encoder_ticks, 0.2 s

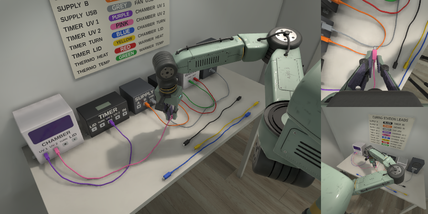R joints 62 107 -87 125 97 -91 130, 634 -34 85, 7 -19 -98, -93 -38 0, 11. Torso joints 592. Base. Camera 156 394 647, 61 -48 -63, -63 -77 -3
2754,3266,1064,3466,3151,1011,3530,11,592,0,0,2048

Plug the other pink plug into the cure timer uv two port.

2698,3252,1070,3436,3126,1016,3395,0,592,0,0,2048
